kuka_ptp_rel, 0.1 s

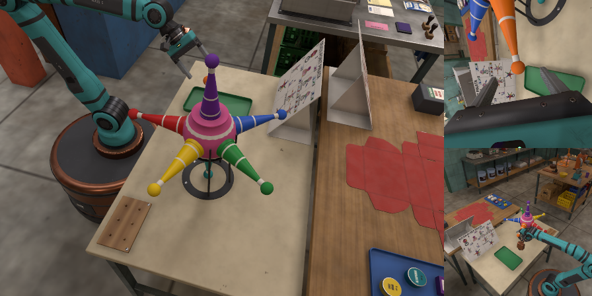R joints 31 -29 124 -15 43 -89, 430 -264 295, 48 -49 -72, -73 23 -64, 89. Base. Camera 179 -1126 928, 25 59 -77, 94 -33 6

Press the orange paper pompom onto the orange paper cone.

PTP_REL {A1 -0.37, A2 -0.50, A3 -0.37, A4 -0.14, A5 0.92, A6 0.21}
GRIP(109.9)
